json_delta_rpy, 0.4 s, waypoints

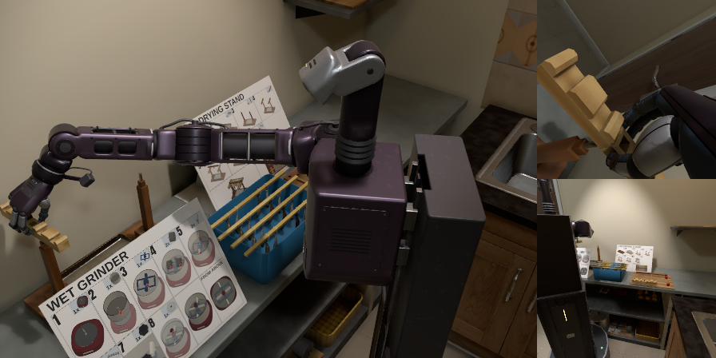R 703 -46 291, 23 -12 -97, 51 86 1, 22, tips 13 22 104, 19 56 105, 5 56 105, -8 35 48, -18 34 43. Base. Camera 109 778 1079, 9 -80 -60, -99 -12 1

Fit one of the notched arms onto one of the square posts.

{"arm": {"position": {"x": 1.1, "y": -0.5, "z": -9.9}, "rotation": {"roll": -1.0, "pitch": 0.0, "yaw": -0.6}, "grip": 0.09, "thumb": {"thumb_x": 0.7, "thumb_y": 11.0, "thumb_z": -2.7}, "index": {"index_x": -0.7, "index_y": -5.9, "index_z": -1.4}, "middle": {"middle_x": -0.2, "middle_y": -4.7, "middle_z": -1.8}, "ring": {"ring_x": 0.0, "ring_y": 0.6, "ring_z": -0.6}, "little": {"little_x": 0.0, "little_y": 1.0, "little_z": -1.0}}, "base": {"forward": 0.2, "left": 0.2, "turn_left": 0.0}}
